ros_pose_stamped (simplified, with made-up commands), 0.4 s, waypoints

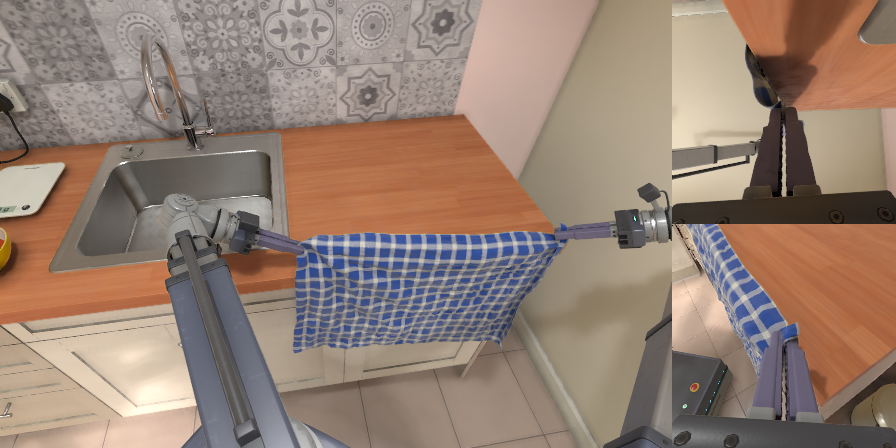R 755 -31 973, -20 84 -50, 98 16 -13, 3. L 377 410 975, 58 -65 -49, 72 69 -5, 3. Camera 25 49 1555, 56 41 -72, 59 -81 0
right_pose: {position: {x: 0.7548, y: -0.0311, z: 0.9725}, orientation: {x: -0.586, y: -0.639, z: -0.278, w: 0.414}}
right_gripper: {position: 0.0027}
left_pose: {position: {x: 0.3772, y: 0.4096, z: 0.9752}, orientation: {x: 0.329, y: 0.798, z: -0.220, w: 0.455}}
left_gripper: {position: 0.0028}

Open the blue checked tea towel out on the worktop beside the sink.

right_pose: {position: {x: 0.8038, y: 0.0189, z: 0.9607}, orientation: {x: -0.737, y: -0.481, z: -0.170, w: 0.442}}
right_gripper: {position: 0.0000}
left_pose: {position: {x: 0.4261, y: 0.4593, z: 0.9664}, orientation: {x: 0.329, y: 0.807, z: -0.199, w: 0.447}}
left_gripper: {position: 0.0043}
